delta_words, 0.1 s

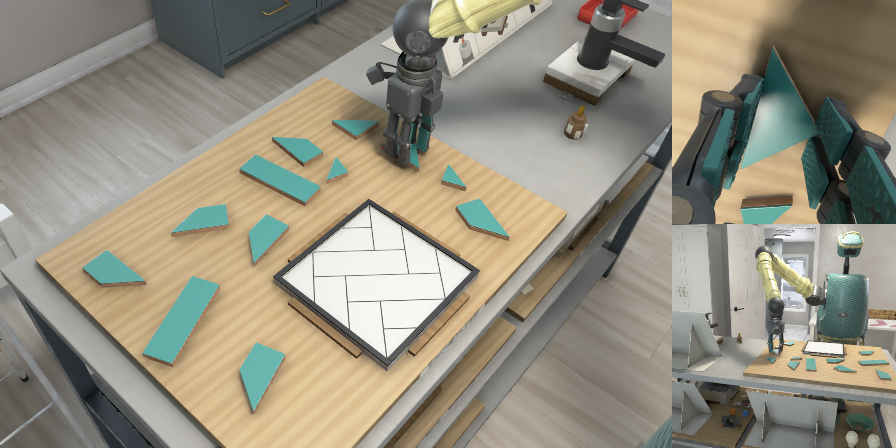R 140 767 882, 1 100 -1, 70 0 71, 40. Base. Camera 1675, 1 74 67, 100 -2 0

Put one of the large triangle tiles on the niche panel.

R right 2 up 23 near 8 cw 1 close 9 B500500500
